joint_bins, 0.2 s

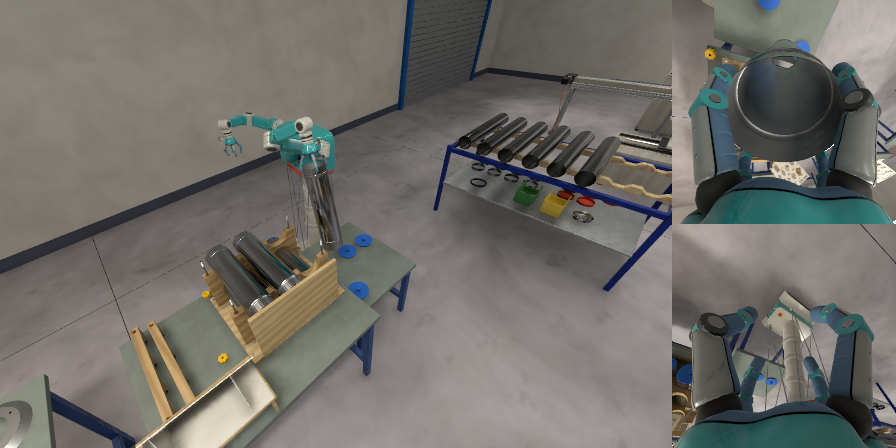R joints 53 84 -37 111 101 -101 -132, 391 -397 566, -3 5 -100, -99 13 4, 76, tips 0 -44 123, 44 0 123, 0 44 123, -44 0 123. L joints 113 7 71 116 -122 -102 -131, 242 502 762, -1 26 -97, -95 31 9, 122, tips 0 69 124, 67 0 124, 0 -66 124, -67 0 124. Torso joints 522. Base. Camera 909 1648 1464, -43 -63 -64, -80 59 -4

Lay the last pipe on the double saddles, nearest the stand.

128 128 128 128 128 128 128 153 128 128 128 128 128 128 128 128 128 128 128 128 124 126 121 107 147 107 133 215 128 128 128 127 129 128 129 128 128 128 129 128 128 128 128 128
